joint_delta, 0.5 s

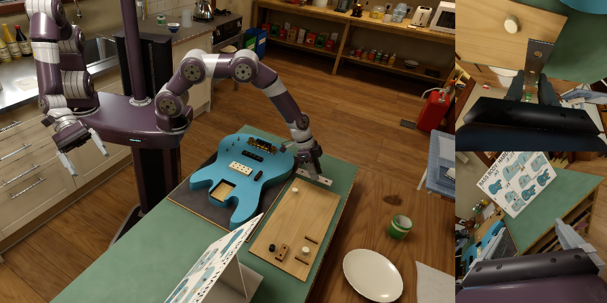R joints -18 -12 44 124 -51 -44 -134, 378 43 1089, 48 72 -49, 64 -68 -37, 94. L joints 93 33 37 68 42 17 -60, 70 753 946, 17 49 -86, -95 32 0, 31. Torso joints 738. Base. Camera 965 549 1684, -78 -12 -61, -20 98 6

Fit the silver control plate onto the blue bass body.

R501500500500499499500500 L512564313605209461927469 B500500500
